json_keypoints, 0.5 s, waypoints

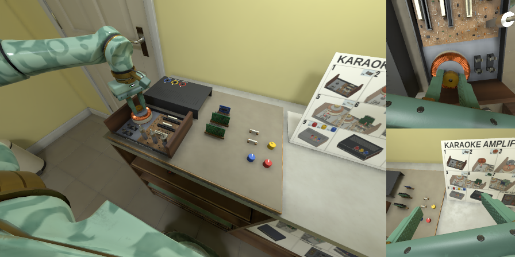R 478 -275 1179, 66 24 -71, 34 -94 -1, 110. L 456 383 928, 0 0 -100, -94 35 0, 27. Base. Head 24 49. Camera 183 31 1264, 59 27 -76, 41 -91 0
{"right": {"points": [399.5, -304.8, 1264.5, 456.1, -214.4, 1179.3, 500.7, -336.5, 1178.6]}, "left": {"points": [456.8, 382.9, 1048.0, 434.4, 391.2, 928.1, 478.5, 374.5, 928.0]}, "base": [0.0, 0.0, 0.000], "head": [0.420, 0.862]}

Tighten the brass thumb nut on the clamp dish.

{"right": {"points": [399.3, -304.6, 1264.7, 455.9, -214.2, 1179.5, 500.5, -336.3, 1178.8]}, "left": {"points": [455.9, 384.0, 1047.7, 448.1, 404.4, 927.6, 463.4, 362.5, 927.8]}, "base": [-0.1, 0.0, 0.000]}
